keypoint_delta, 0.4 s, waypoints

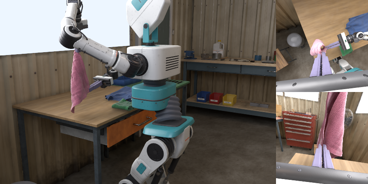R -298 344 1624, -50 22 -84, -86 0 51, 3. L -342 101 1564, -1 97 26, 69 -18 70, 3. Base. Camera 1303, 0 22 98, 100 0 0

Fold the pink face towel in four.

R504493501504506499496505504 L500503496506499506502502498 B500500500
